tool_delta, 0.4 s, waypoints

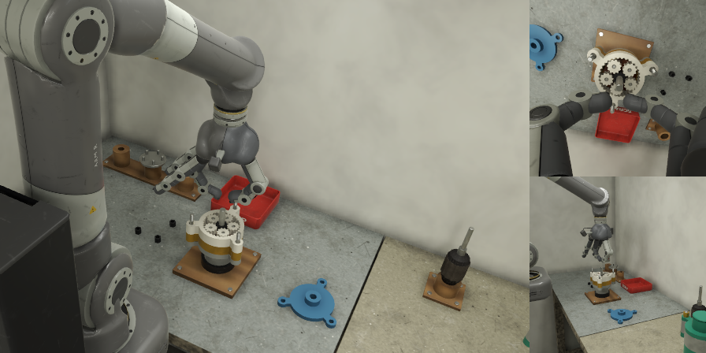R -3 669 854, 2 100 -1, -97 2 25, 13, tips 0 -19 158, 30 123 159, 0 17 160, -30 125 157. Camera 853, 7 58 81, 99 -11 0

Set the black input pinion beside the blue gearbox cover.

R500504529499500500500t500500500i500502498m500500500r500499500
